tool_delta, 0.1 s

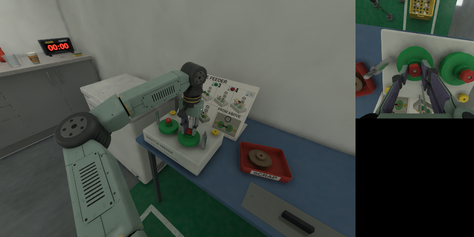R 52 410 472, 0 100 0, -85 0 53, 29. Base. Camera 515, 0 59 80, 100 0 0

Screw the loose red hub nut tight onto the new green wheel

R501500500499501509491 B500500500
